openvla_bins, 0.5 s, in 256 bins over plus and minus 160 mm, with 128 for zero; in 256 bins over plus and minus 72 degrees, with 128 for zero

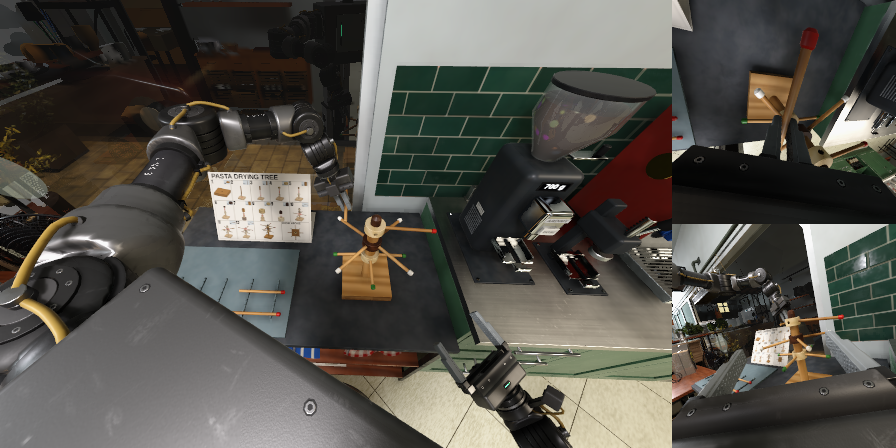R 267 234 484, -52 -78 36, 85 -40 35, 110. L 32 -57 724, 39 69 61, 92 -23 -33, 9. Base. Camera 1610, 0 -66 -75

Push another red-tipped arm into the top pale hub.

128 128 128 128 128 128 255 185 111 136 128 124 130 0 128 128 128
